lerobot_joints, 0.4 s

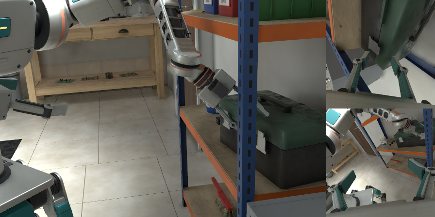R joints 50 26 -19 114 -105 96 -57, 509 -48 350, -15 95 -26, 96 8 -27, 144. L joints -49 146 33 90 -145 57 -156, 806 435 186, 63 36 -69, 44 57 70, 65. Torso joints 147. Camera 1193 -513 551, -57 76 -30, 81 58 -5
{"right_j1.pos": 50.5, "right_j2.pos": 26.1, "right_j3.pos": -19.3, "right_j4.pos": 113.7, "right_j5.pos": -104.7, "right_j6.pos": 96.2, "right_j7.pos": -57.4, "right_grip.pos": 100, "left_j1.pos": -48.5, "left_j2.pos": 146.2, "left_j3.pos": 33.0, "left_j4.pos": 90.4, "left_j5.pos": -145.4, "left_j6.pos": 56.5, "left_j7.pos": -155.7, "left_grip.pos": 45, "t1.pos": 147.2}

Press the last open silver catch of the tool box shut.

{"right_j1.pos": 50.3, "right_j2.pos": 26.1, "right_j3.pos": -19.4, "right_j4.pos": 113.6, "right_j5.pos": -104.7, "right_j6.pos": 96.2, "right_j7.pos": -57.5, "right_grip.pos": 100, "left_j1.pos": -44.2, "left_j2.pos": 146.9, "left_j3.pos": 32.0, "left_j4.pos": 105.4, "left_j5.pos": -152.0, "left_j6.pos": 67.2, "left_j7.pos": -148.8, "left_grip.pos": 95, "t1.pos": 147.4}
